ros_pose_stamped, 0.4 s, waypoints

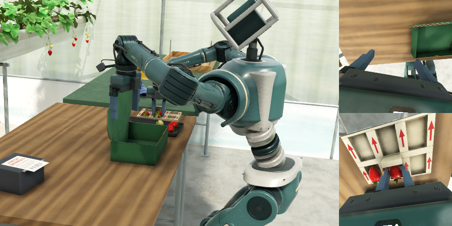R 513 -223 28, 0 0 -100, -94 -33 0, 32. L 302 379 216, 0 0 -100, 0 -100 0, 110. Base. Camera -493 1601 643, 44 -85 -28, -88 -48 5
right_pose: {position: {x: 0.5130, y: -0.2231, z: 0.0279}, orientation: {x: -0.815, y: 0.579, z: 0.000, w: 0.003}}
right_gripper: {position: 0.0319}
left_pose: {position: {x: 0.3016, y: 0.3794, z: 0.2164}, orientation: {x: 1.000, y: 0.000, z: 0.000, w: 0.000}}
left_gripper: {position: 0.1100}
base: {forward: 0.0000, left: 0.0000, turn_left: 0.000}

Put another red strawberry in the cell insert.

right_pose: {position: {x: 0.5116, y: -0.2219, z: 0.0314}, orientation: {x: -0.820, y: 0.572, z: 0.000, w: 0.003}}
right_gripper: {position: 0.0439}
left_pose: {position: {x: 0.3015, y: 0.3794, z: 0.2164}, orientation: {x: 1.000, y: 0.000, z: 0.000, w: 0.000}}
